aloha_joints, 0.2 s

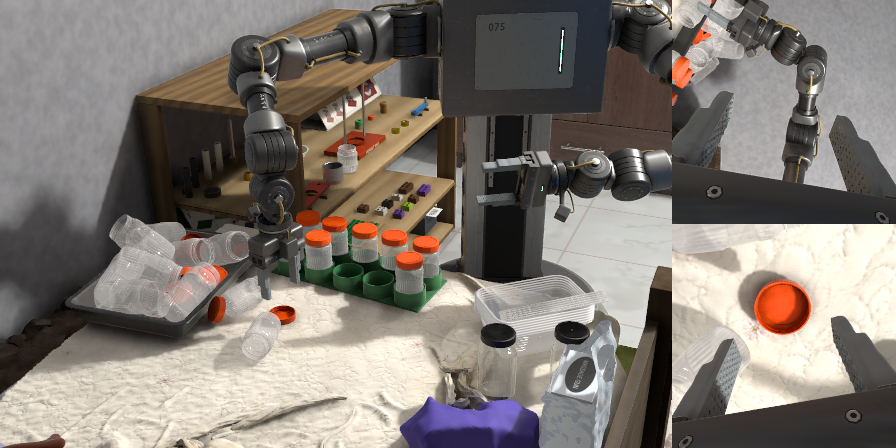R joints 92 59 -120 83 -61 4 64, 494 -520 80, 0 1 -100, -79 62 0, 71. L joints 57 27 -92 115 7 -6 165, 436 -110 267, 17 -99 0, 32 5 95, 76. Torso joints 498. Base. Camera 1943 -280 923, -90 -7 -44, -6 100 -5
[0.998, 0.467, -1.609, 2.004, 0.129, -0.110, 2.879, 0.69, 1.602, 1.023, -2.102, 1.457, -1.067, 0.077, 1.112, 0.65, 0.498, 0.000, 0.000, 0.000]

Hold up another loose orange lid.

[0.998, 0.468, -1.609, 2.004, 0.129, -0.110, 2.879, 0.69, 1.570, 1.014, -2.097, 1.435, -1.043, 0.072, 1.124, 0.65, 0.498, 0.000, 0.000, 0.000]
